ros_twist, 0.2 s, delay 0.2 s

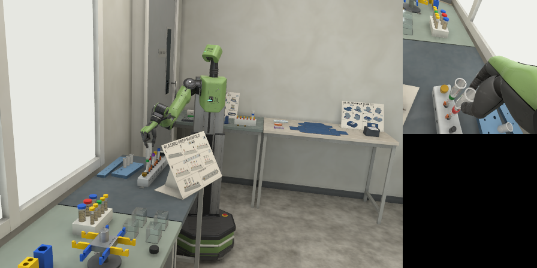R 651 -404 209, 12 9 -99, 60 -80 0, 9, tips 15 30 124, 15 63 125, 6 45 63, -10 43 56. Base. Camera 2620 -275 803, -96 8 -25, 7 100 6

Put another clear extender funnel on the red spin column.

twist: {linear: {x: 0.003, y: 0.002, z: -0.018}, angular: {x: 0.00, y: 0.00, z: 0.00}}
gripper: {position: 0.000}
thumb: {thumb_x: 0.000, thumb_y: 0.000, thumb_z: 0.000}
index: {index_x: 0.000, index_y: 0.000, index_z: 0.000}
middle: {middle_x: 0.000, middle_y: 0.000, middle_z: 0.000}
ring: {ring_x: 0.000, ring_y: 0.000, ring_z: 0.000}
cmd_vel: {linear: {x: 0.000, y: 0.000}, angular: {z: 0.00}}
